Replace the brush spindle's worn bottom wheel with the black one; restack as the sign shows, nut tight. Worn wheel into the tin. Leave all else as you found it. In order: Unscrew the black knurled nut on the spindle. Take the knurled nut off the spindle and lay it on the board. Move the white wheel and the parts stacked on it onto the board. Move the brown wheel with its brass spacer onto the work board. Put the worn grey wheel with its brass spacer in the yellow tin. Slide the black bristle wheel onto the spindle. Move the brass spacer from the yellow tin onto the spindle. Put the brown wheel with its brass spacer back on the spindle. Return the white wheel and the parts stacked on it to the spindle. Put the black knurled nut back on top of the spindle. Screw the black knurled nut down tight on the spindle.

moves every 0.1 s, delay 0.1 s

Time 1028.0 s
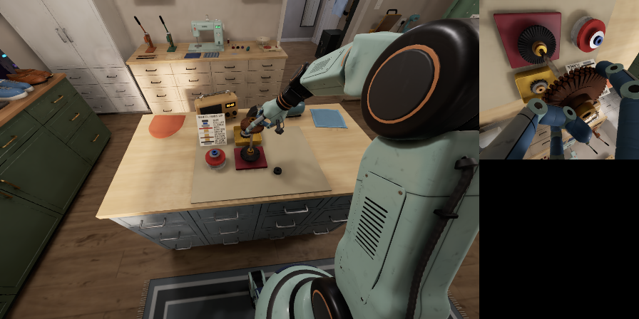C552 R516607380454586520421450535084t500527598i555528649m445526649e548518288 E494551

hold
hold
R500501501
R500502501
R500503500
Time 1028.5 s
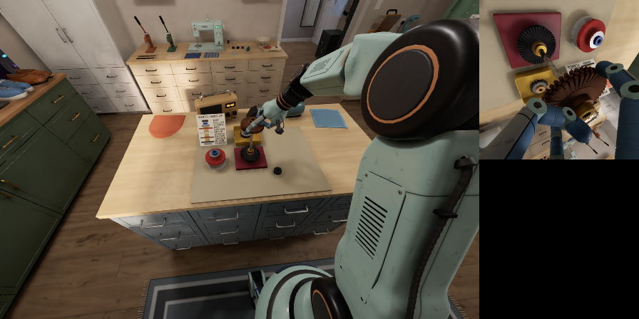C551 R516608380454586520421450535084t500527598i555528649m445526649e548518288 E494551

R500503500501500501500
R500503500
R501504500
R500505500
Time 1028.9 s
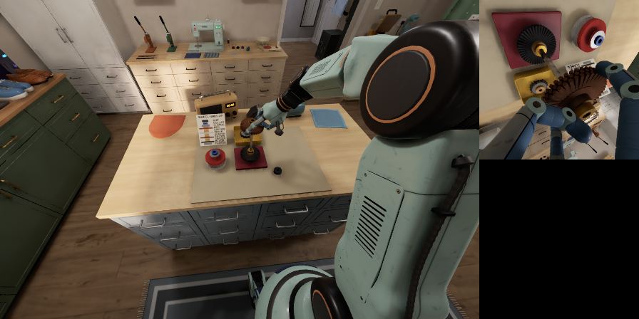C551 R516609380453586521422449535084t500527598i555528649m445526649e548519289 E494551

R500505500
R500504500
R500505500
R500505500
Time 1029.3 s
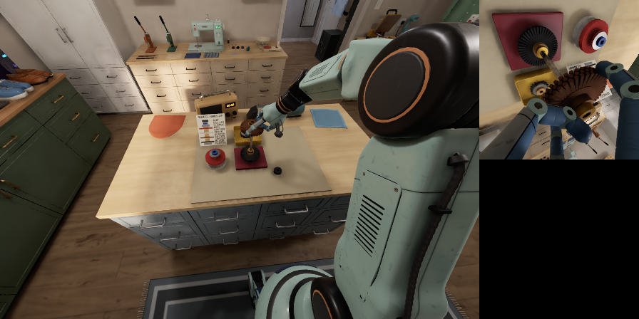C551 R516611380453586521422449535084t500527598i555528649m445526649e548519290 E494551

R500505500
R500505499
R500505499
R500505500
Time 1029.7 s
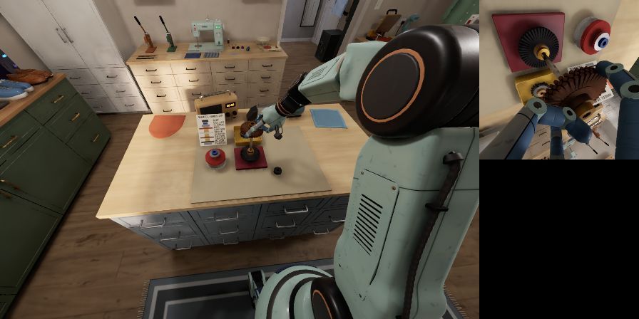C551 R516613380453586521422449535084t500527598i555528649m445525649e548520290 E494551

R500505500
R500505500
R500505500
R500505500
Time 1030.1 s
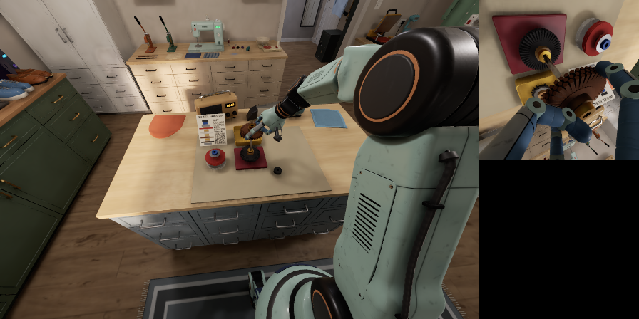C551 R516616380453586521422449535083t500527598i556528649m445525649e548520291 E494551

R500504500
R500503500
hold
hold
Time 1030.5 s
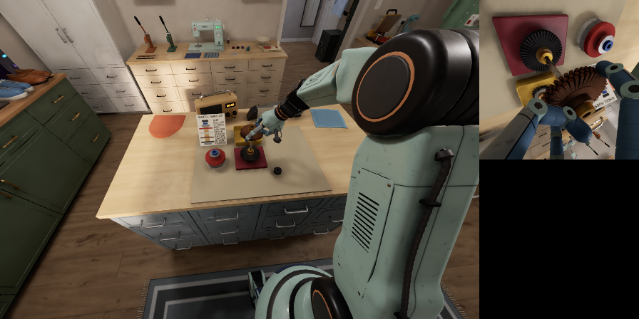C551 R516618380453586521422449535083t500527598i556528649m445525649e548521292 E494551

hold
R500508500
R500518500
R500526500
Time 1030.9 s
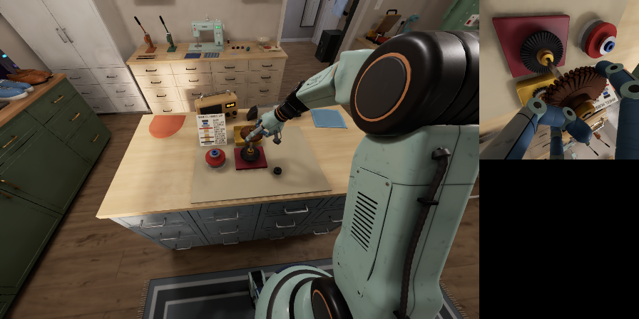C551 R516621380453586521422449535084t500527598i556528649m445525649e548522294 E494551

R500529500
R500529500
R500530500
R500530500
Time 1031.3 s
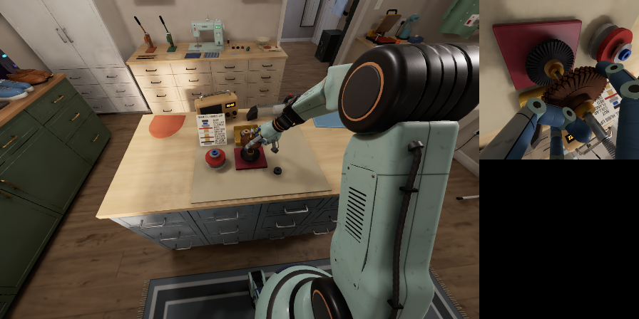C551 R516634380453586521422448535083t500527598i556528649m445525649e548527300 E494551

R500528500
R500520500
R500512500500500499500
R500505499
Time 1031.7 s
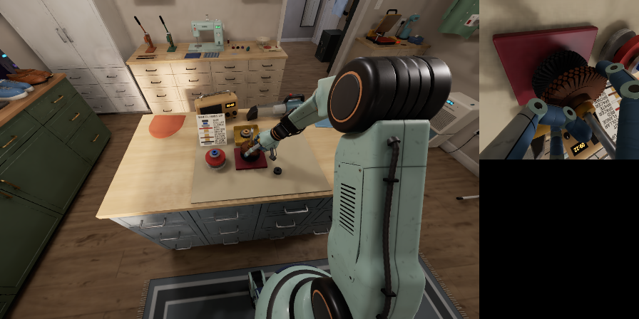C551 R516643380453586521422449535083t500527598i556528649m446525649e548530304 E494551

R500501500500500500500
hold
hold
Rt500501502i506504500m493504500
Rt500501503i507504500m492505500
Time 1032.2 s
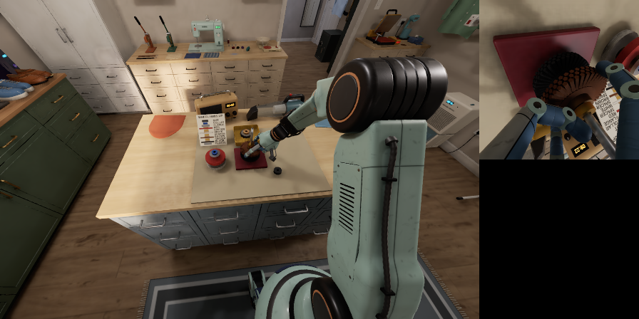C551 R516644380453586521421449535084t500527598i556528649m445525649e548531304 E494551

Ri508505499m491505499
Rt500501502i509506498m491507498
Ri504505498m495506498
Rt500499498i501503499m498505499
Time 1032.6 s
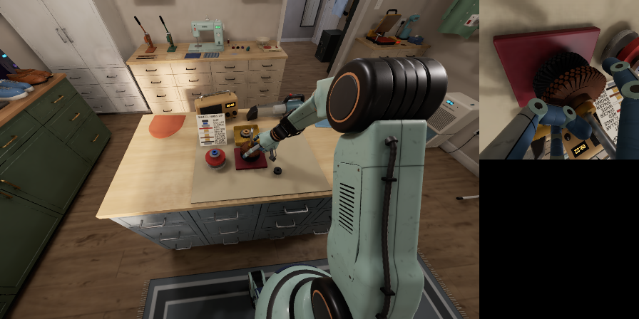C551 R516644380453586521421449535101t500528601i566534648m435532648e548531304 E494551

Rt500499497i499502499m501503499
Ri499501499
Rm501501500
Rm500501500
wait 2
R504493498t500500501
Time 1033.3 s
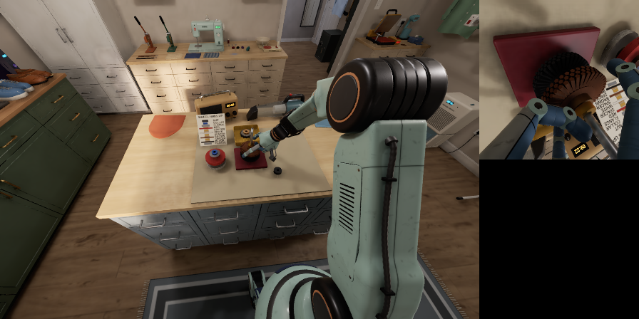C551 R516644380453586521421449535102t500527598i565537647m435537647e548531304 E494551

R510486495
R519481491t500500502
R526480487
R525484489
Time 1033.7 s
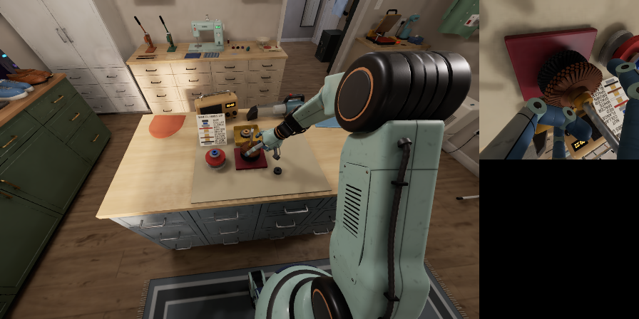C551 R520639378453586521421449535102t500527600i565537647m435537647e550527301 E494551

R518491492t500500498
R509496496t500499497
hold
R500500500
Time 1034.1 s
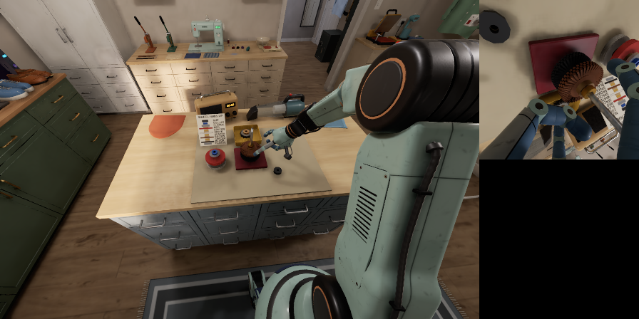C551 R528634375453586521421449535102t500527599i565537647m435537647e553524296 E494551

hold
R499499500t500492516i476486500m524486500
R494492500499500498500t500460542i486492500m514492500
R487482501498500496500t500418546i498499499m502499499
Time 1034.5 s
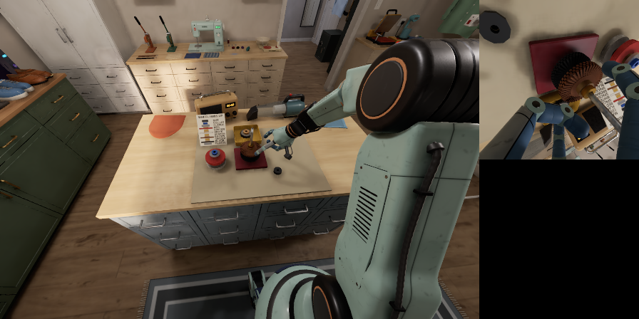C551 R528633374454586520421449535080t500522608i553530648m447530648e553524296 E494551

R478471502497500493500
R470465502496500491500t500451508
R462466502495500490500t500478499
R456474502495500490500t500489498
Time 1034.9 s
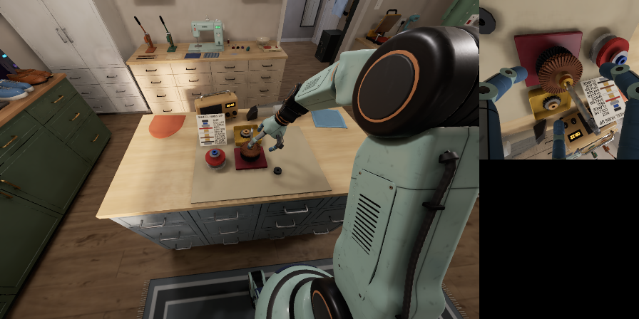C551 R518621375464592516416460537110t500443648i557532647m443532647e548520291 E494551

R452489503495500490500t500494499
R450502503495500490500
R448511503495500490500
R448515503495500490500
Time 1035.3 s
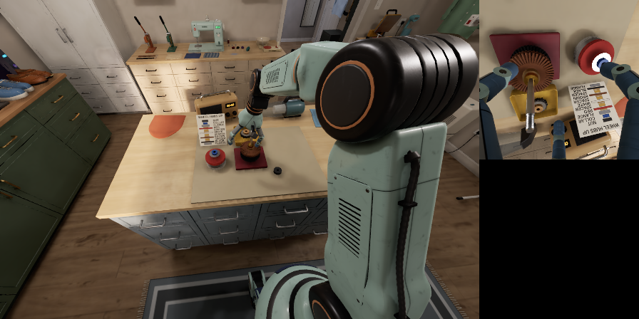C551 R498617375479597509411477539116t500434647i557533646m443533647e537522293 E494551

R448516502496500491500
R451517502496500491500
R453520502496500491500
R457523502497500492500
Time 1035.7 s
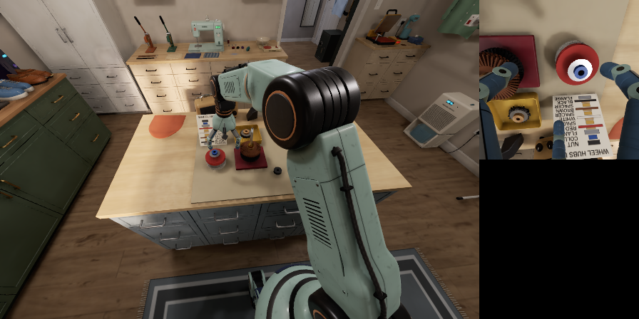C551 R476624376494600503409493540116t500434647i557533646m443533647e522533301 E494551

R471523501498500496500
R487520500499500499500
R497511500
R500503500500500500500
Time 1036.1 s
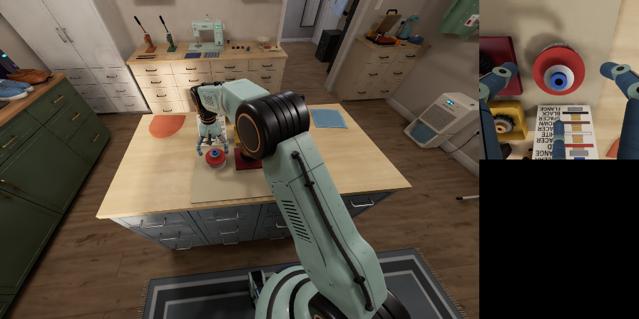C551 R466633376500600500409500540116t500434647i557533646m443533647e512546307 E494551

hold
hold
R500509500
R500517500
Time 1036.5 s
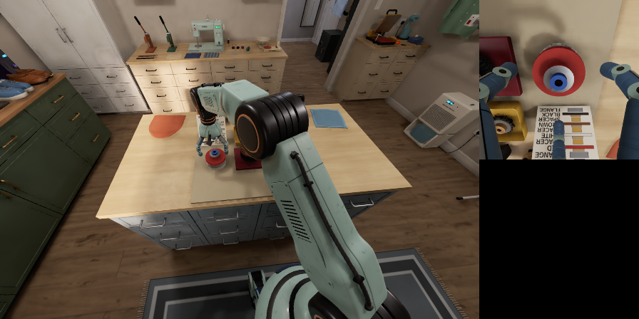C551 R466635376500600500409500540116t500434647i557533646m443533647e511546307 E494551

R500523500
R500524501
R501526500
R501525500
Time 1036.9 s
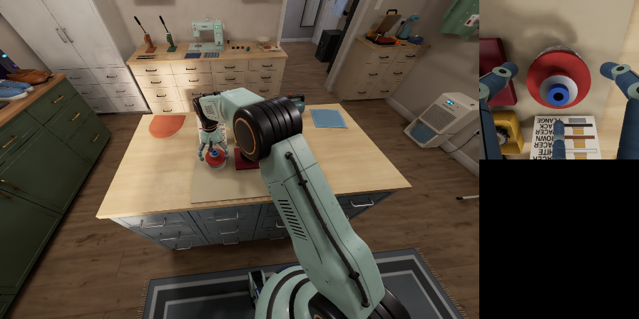C551 R466644376500600500409500540116t500434647i557533646m443533647e511549309 E494551

R500525500
R500524500
R500522500
R500518500
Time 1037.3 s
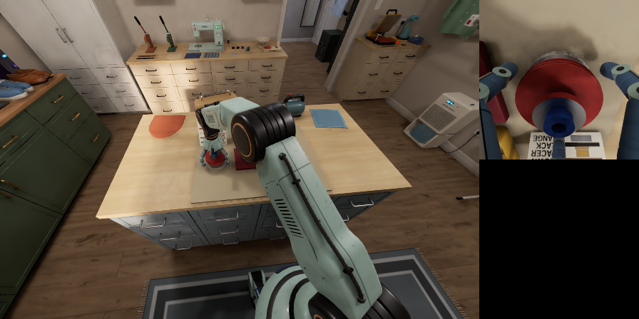C551 R466656376500600500409500540116t500434647i557533646m443533647e509555312 E494551

R500511499
hold
R500500500
hold
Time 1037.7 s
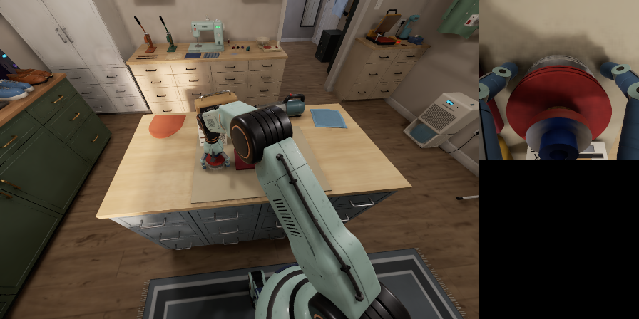C551 R466659376500600500409500540116t500434647i557533646m443533647e509556312 E494551

Rt500507500i495498500m504498500
hold
Rt500505500i495497500m504498500
Ri495497500m504498500
Ri495497500m504498500
